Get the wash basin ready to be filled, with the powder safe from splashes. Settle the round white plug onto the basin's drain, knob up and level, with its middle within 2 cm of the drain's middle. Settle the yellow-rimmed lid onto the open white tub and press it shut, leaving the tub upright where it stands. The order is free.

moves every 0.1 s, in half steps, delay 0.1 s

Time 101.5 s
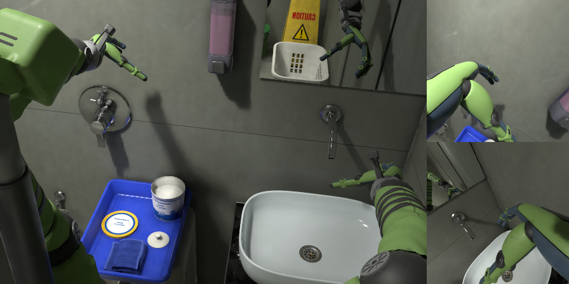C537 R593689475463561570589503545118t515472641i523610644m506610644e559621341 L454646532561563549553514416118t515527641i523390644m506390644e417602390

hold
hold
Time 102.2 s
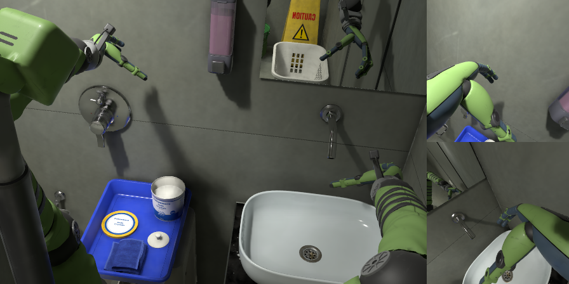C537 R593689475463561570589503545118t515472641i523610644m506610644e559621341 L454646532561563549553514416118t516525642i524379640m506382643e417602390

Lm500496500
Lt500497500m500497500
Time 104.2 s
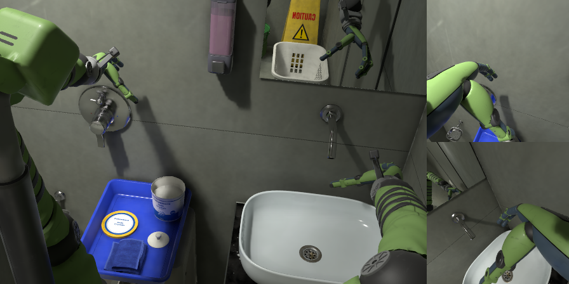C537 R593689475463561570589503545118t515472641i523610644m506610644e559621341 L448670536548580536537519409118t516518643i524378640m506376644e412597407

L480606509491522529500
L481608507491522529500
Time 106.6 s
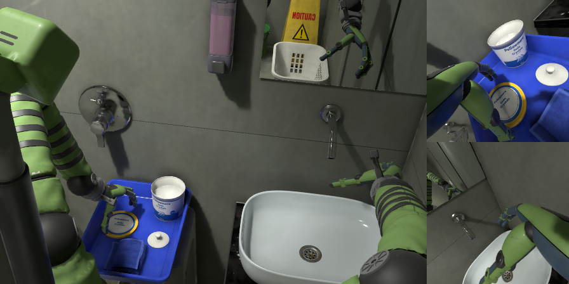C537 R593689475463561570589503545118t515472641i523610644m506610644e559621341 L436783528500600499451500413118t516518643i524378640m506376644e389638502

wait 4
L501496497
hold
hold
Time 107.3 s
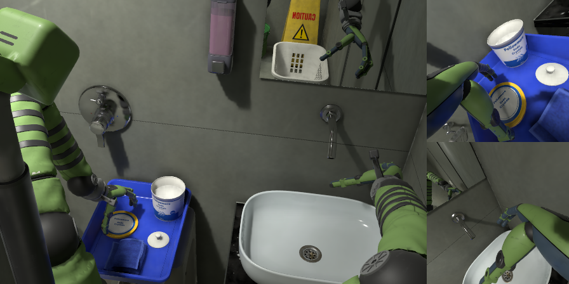C537 R593689475463561570589503545118t515472641i523610644m506610644e559621341 L436783528500600499451500413118t516518643i524378640m506376644e389638502

hold
L499500498
L497504499
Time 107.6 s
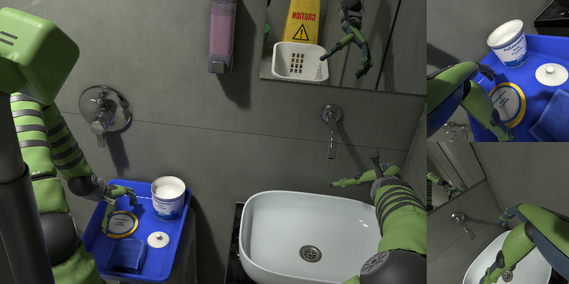C537 R593689475463561570589503545118t515472641i523610644m506610644e559621341 L436783528500600499451500413118t516518643i524378640m506376644e389638502

L497508499
L497510499
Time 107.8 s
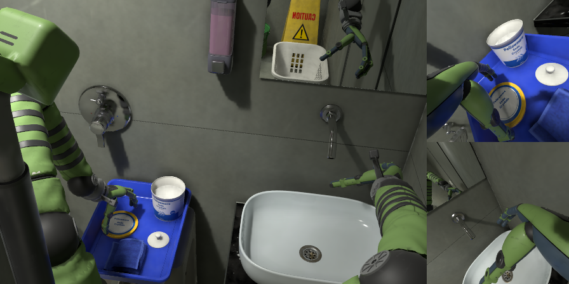C537 R593689475463561570589503545118t515472641i523610644m506610644e559621341 L436784528500600499451500413118t516518643i524378640m506376644e389639503

L499510498
L499512498
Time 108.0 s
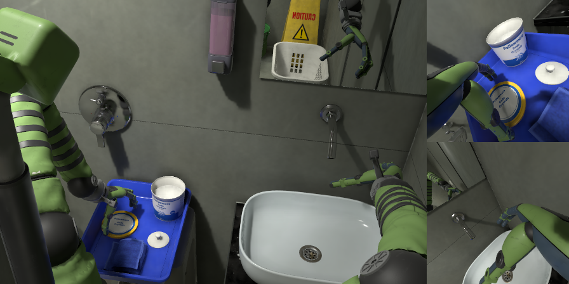C537 R593689475463561570589503545118t515472641i523610644m506610644e559621341 L436785528500600499451500413118t516518643i524378640m506376644e388640503

L499512498
L499512498
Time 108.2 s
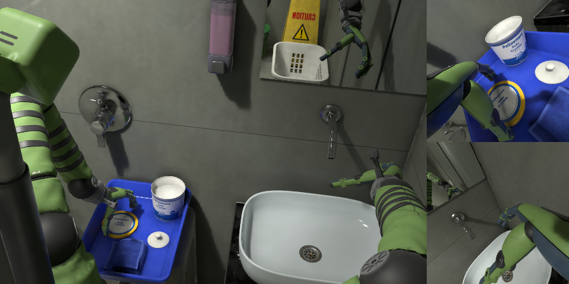C537 R593689475463561570589503545118t515472641i523610644m506610644e559621341 L436786528500600499451500413118t516518643i524378640m506376644e388641504

L499512498
L499512498
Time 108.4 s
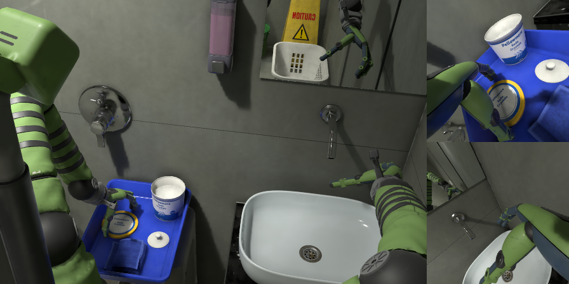C537 R593689475463561570589503545118t515472641i523610644m506610644e559621341 L435787528500600499451500413118t516518643i524378640m506376644e388643505

L499510498
L499510498
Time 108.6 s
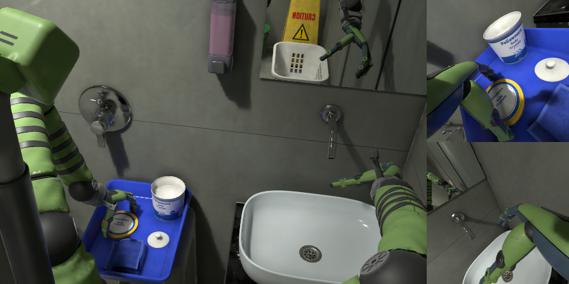C537 R593689475463561570589503545118t515472641i523610644m506610644e559621341 L435789528500600499451500413118t516518643i524378640m506376644e388644506

L499510498
L499498498
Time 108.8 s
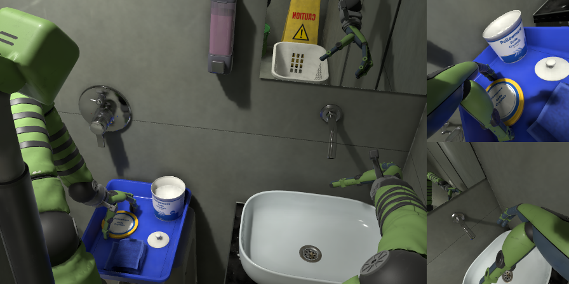C537 R593689475463561570589503545118t515472641i523610644m506610644e559621341 L435789529500600500451500413118t516518643i524378640m506376643e388645506

Lm499500501
Lt501498501
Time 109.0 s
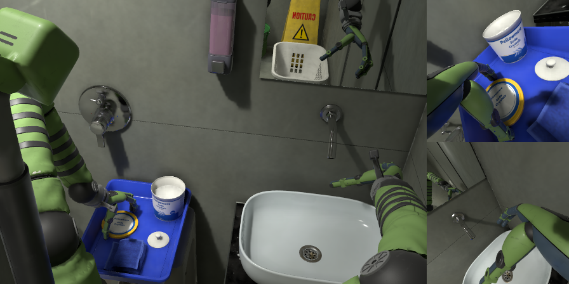C537 R593689475463561570589503545118t515472641i523610644m506610644e559621341 L435789529500600500451500413118t516518643i524378640m506376643e388644506

Lt500499500
Lt500501500m499501501
Lt500501500m499502501
Lt499502500i499513504m500516500
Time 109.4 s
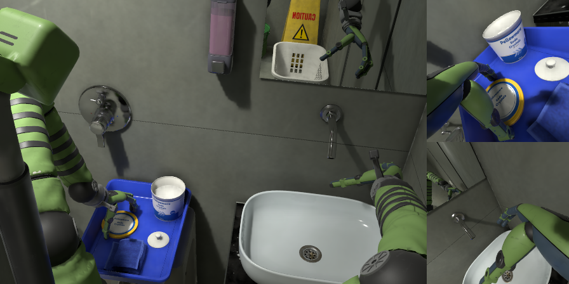C537 R593689475463561570589503545118t515472641i523610644m506610644e559621341 L435789528500600500451500413118t516518643i524378640m506376644e388644506

L499498498i499517504m501519500
hold
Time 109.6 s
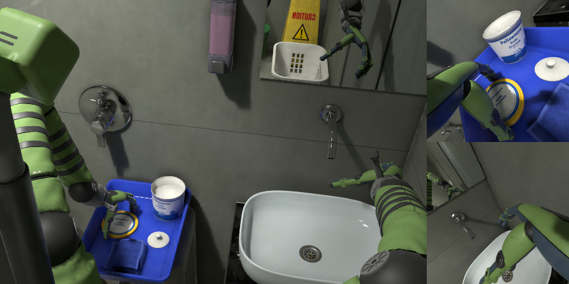C537 R593689475463561570589503545118t515472641i523610644m506610644e559621341 L435789529500600500451500413118t516519643i524386642m505385644e388644506

L501498497501500502500i500502501
L499498498t500491503i499502501m500499500
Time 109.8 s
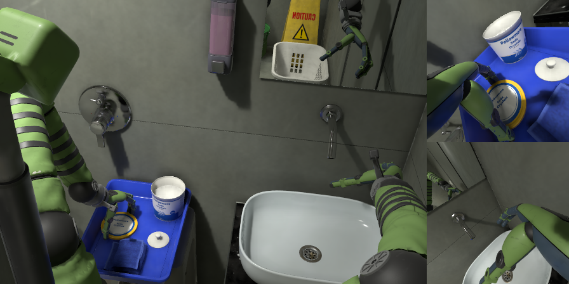C537 R593689475463561570589503545118t515472641i523610644m506610644e559621341 L436789529500600500451500413114t515521642i524392643m506392644e388644506

Lt500486504i499504501m500499500
Lt500486504i499506501m500501500
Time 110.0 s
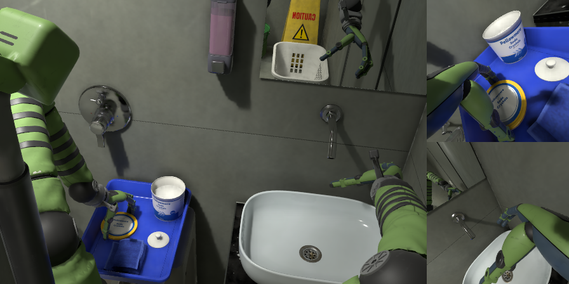C537 R593689475463561570589503545118t515472641i523610644m506610644e559621341 L436789529500600500451500413113t515519643i523391644m506391644e389644506

L499498498t500489503i500507501m500503500
hold
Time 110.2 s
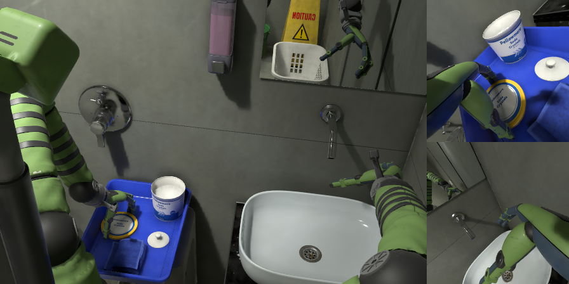C537 R593689475463561570589503545118t515472641i523610644m506610644e559621341 L435789528500600500451500413112t515517644i523390644m506390644e389644506

hold
L499490498
L499476498
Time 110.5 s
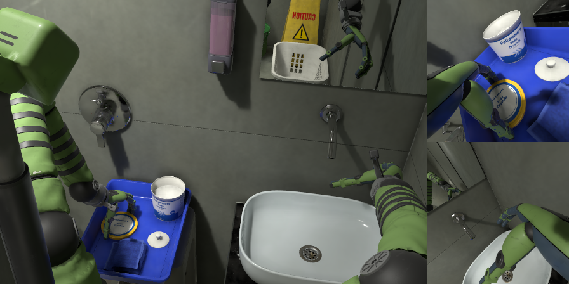C537 R593689475463561570589503545118t515472641i523610644m506610644e559621341 L435788528499600500451500413112t515518644i524390643m506390644e389643506

L501454497
L502432499
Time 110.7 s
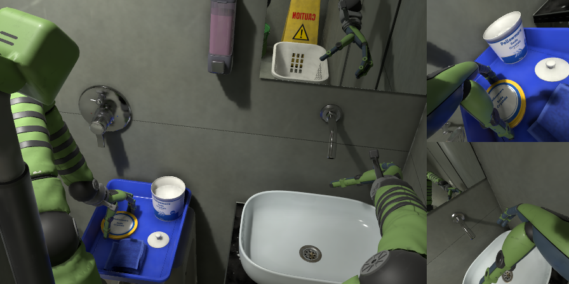C537 R593689476463561570589503545118t515472641i523610644m506610644e559621341 L435786528499600500451500413112t515517644i524390643m506390644e389640504

L504408501
L507388502
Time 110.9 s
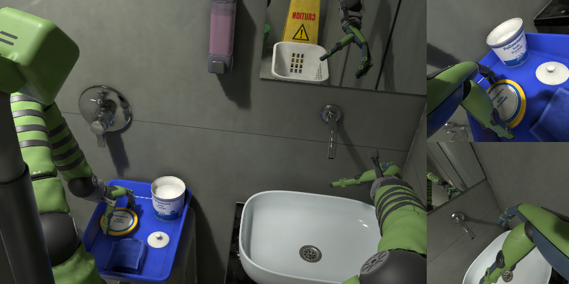C537 R593689476463561570589503545118t515472641i523610644m506610644e559621341 L436780529500600500451500413112t515517644i524390643m506390644e391633499

L517378505
L529382511
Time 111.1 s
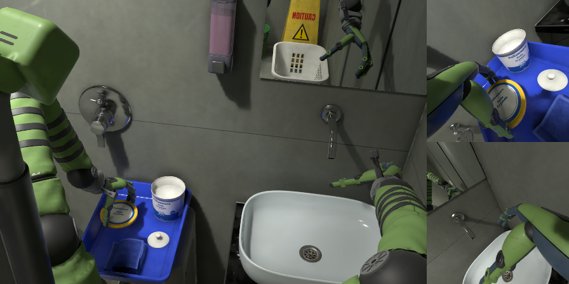C537 R593689475463561570589503545118t515472641i523610644m506610644e559621341 L437768529500600500451500413112t515517644i524390643m506390644e393623491

L556406525
L579434538t502490502i499508501
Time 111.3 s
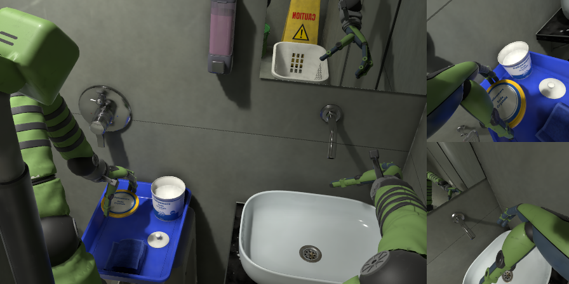C537 R593689475463561570589503545118t515472641i523610644m506610644e559621341 L441759531500600500451500413112t515517644i524390643m506390644e397616484

L594466543
L593488541
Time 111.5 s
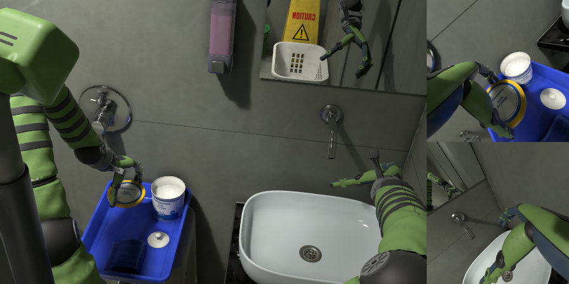C537 R593689475463561570589503545118t515472641i523610644m506610644e559621341 L447755534500600500451500413112t516518644i524391643m506390644e402615484

L580500535
L563504528
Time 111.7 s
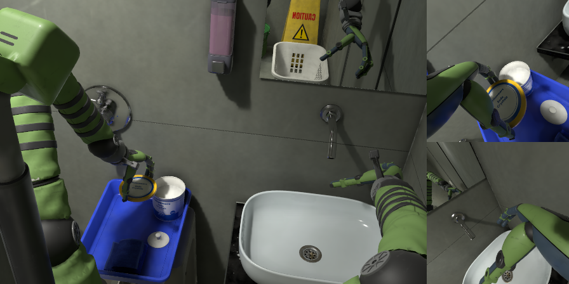C537 R593689475463561570589503545118t515472641i523610644m506610644e559621341 L455755538500600500451500413112t516518644i524391643m506390644e406617487

L543504519
L528502513
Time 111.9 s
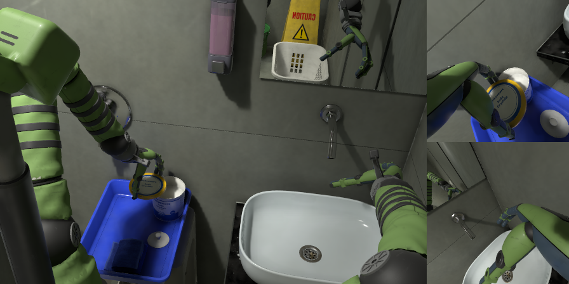C537 R593689475463561570589503545118t515472641i523610644m506610644e559621341 L460755540500600500451500413112t516518644i524391643m506390644e409618489

L515500505
hold
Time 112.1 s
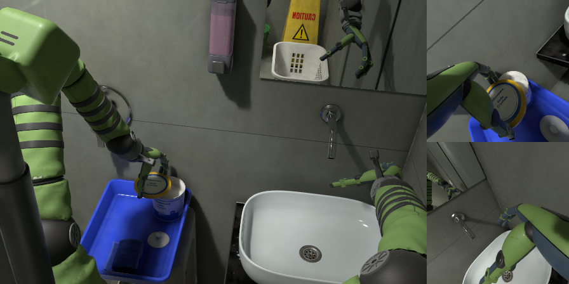C537 R593689475463561570589503545118t515472641i523610644m506610644e559621341 L462756541500600500451500413112t516518644i524391643m506390644e410618490

hold
Lt500491502
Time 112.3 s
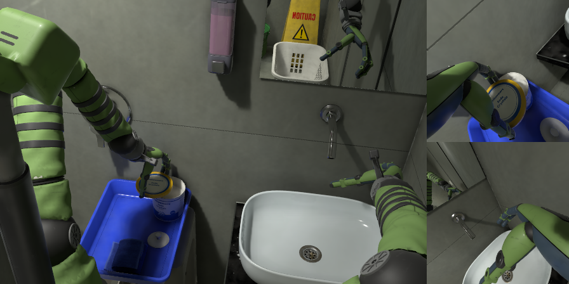C537 R593689475463561570589503545118t515472641i523610644m506610644e559621341 L463756542500600500451500413112t516518644i524391643m506390644e410618490

hold
L499498498
L507498502
L515500507e504510511
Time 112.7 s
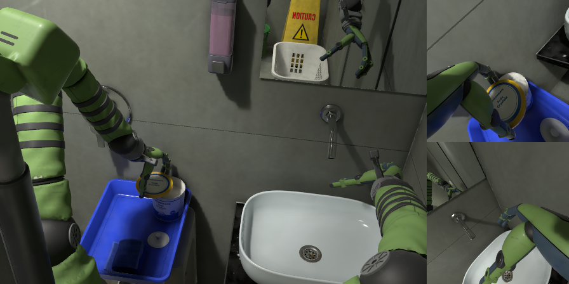C537 R593689475463561570589503545118t515472641i523610644m506610644e559621341 L463756542500600500451500413112t516518644i524391643m506391644e410618490

L533504516
L543508521
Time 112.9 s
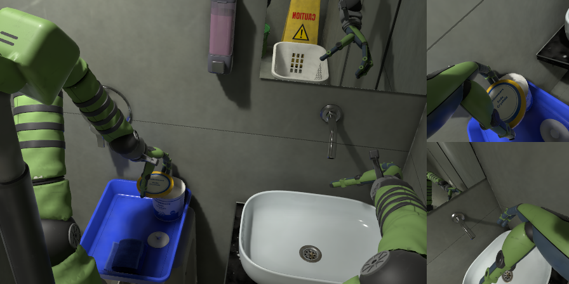C537 R593689475463561570589503545118t515472641i523610644m506610644e559621341 L466756543500600500451500413112t516518644i524391643m506391644e411620491

L546510522
L538512518
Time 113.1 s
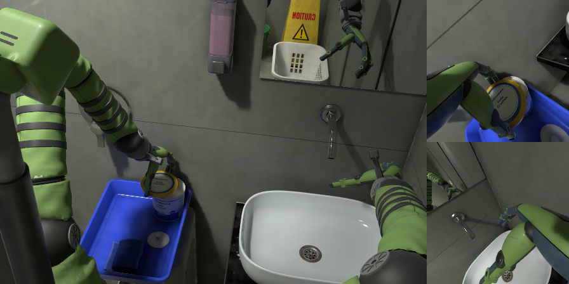C537 R593689475463561570589503545118t515472641i523610644m506610644e559621341 L469757545500600500451500413112t516518644i524391643m506391644e414621494

L523516511
L511520507
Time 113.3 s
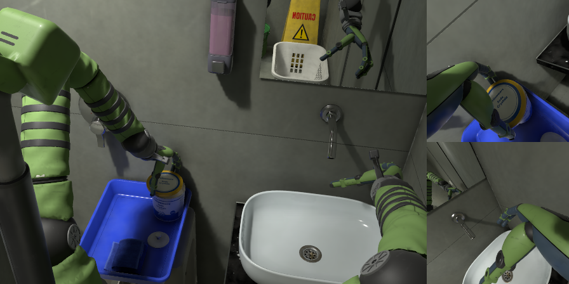C537 R593689475463561570589503545118t515472641i523610644m506610644e559621341 L472758546500600500451500413112t516518644i524391643m506391644e416623496

L503520501
L499520503
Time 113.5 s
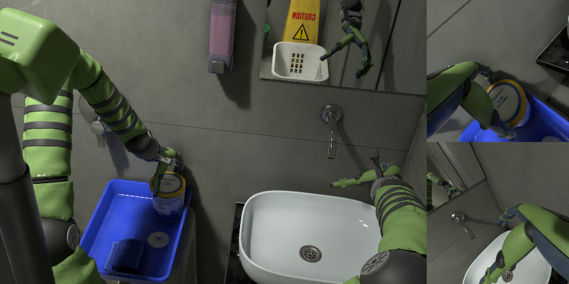C537 R593689475463561570589503545118t515472641i523610644m506610644e559621341 L473760546500600500451500413112t516518644i524391643m506391644e416624497

L498518501
L498516501
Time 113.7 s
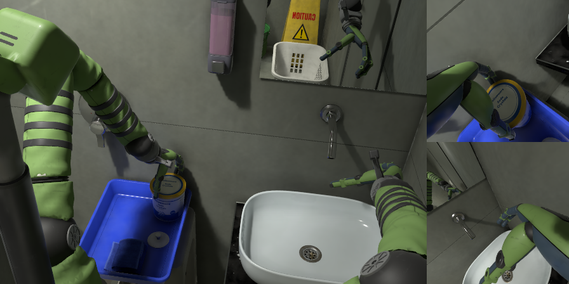C537 R593689475463561570589503545118t515472641i523610644m506610644e559621341 L473762547500600501451501413112t516518644i524391643m507391644e416626499

hold
hold
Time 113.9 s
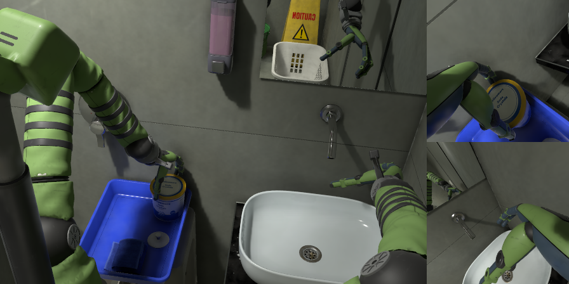C537 R593689475463561570589503545118t515472641i523610644m506610644e559621341 L473762547500600502451502413112t516519644i523391643m506391644e416626499

hold
L498502501
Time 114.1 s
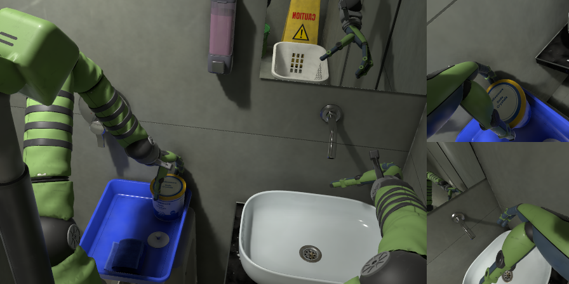C537 R593689475463561570589503545118t515472641i523610644m506610644e559621341 L473763547500600502451502413112t516519644i523391643m506391644e416626499

L499498498496500501500
L500496500
L501498502
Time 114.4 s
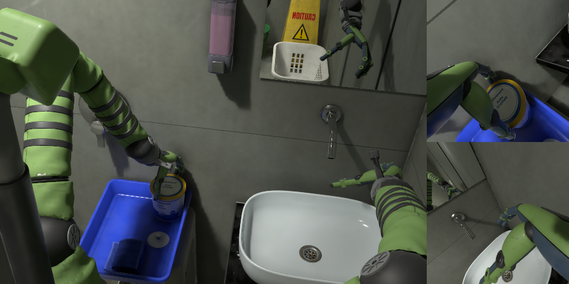C537 R593689475463561570589503545118t515472641i523610644m506610644e559621341 L473762547500600501451501413112t516519644i523391643m506391644e416626499

L501498502
L501500502
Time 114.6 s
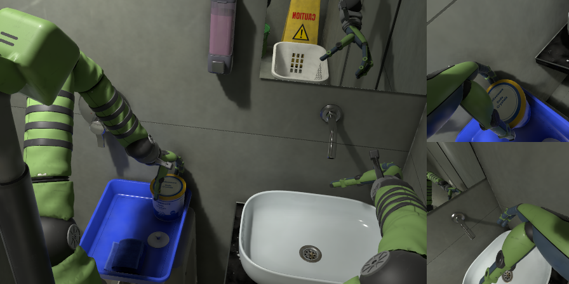C537 R593689475463561570589503545118t515472641i523610644m506610644e559621341 L474762547500600501451501413112t516519644i523391643m506392644e416626499

L501504502
L501508502
L501510502
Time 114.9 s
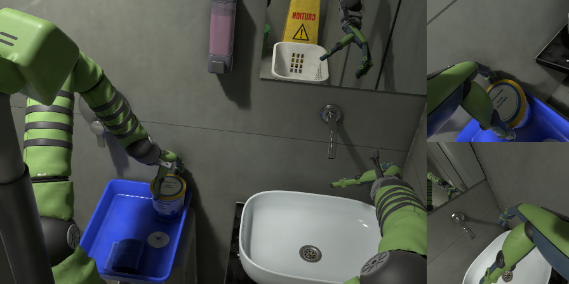C537 R593689475463561570589503545118t515472641i523610644m506610644e559621341 L474763547500600502451502413112t516519643i523392643m506392644e416626499

hold
L499506503
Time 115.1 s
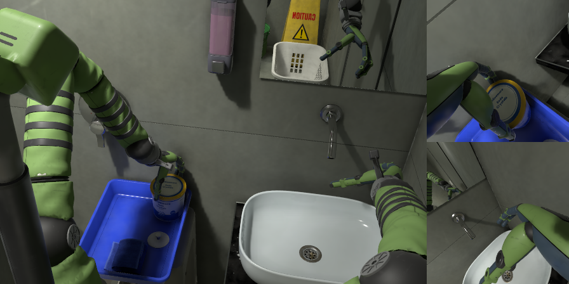C537 R593689475463561570589503545118t515472641i523610644m506610644e559621341 L474763547501600502451502413112t515519643i523392643m506392644e416627500

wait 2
L500502500
L499498498
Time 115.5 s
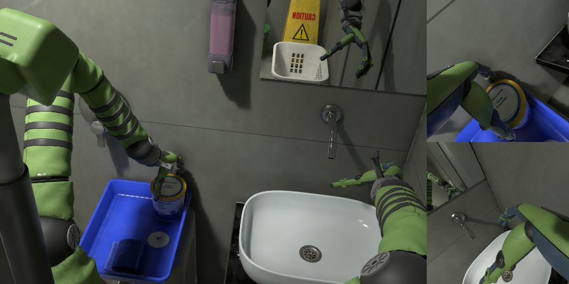C537 R593689475463561570589503545118t515472641i523610644m506610644e559621341 L474763547500600502451502413112t515519643i523392643m506392644e416627500

L500498500
L501498502
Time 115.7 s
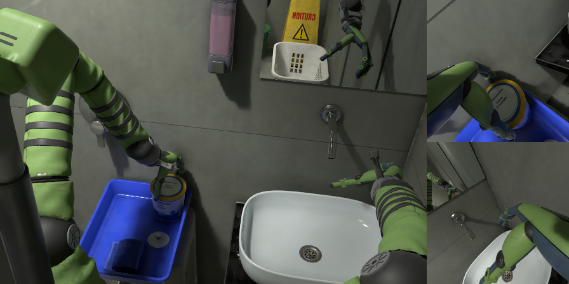C537 R593689475463561570589503545118t515472641i523610644m506610644e559621341 L474763547500600502451501413112t515519643i523392643m506392644e416626499

hold
L501500504
L501504504
L501508504
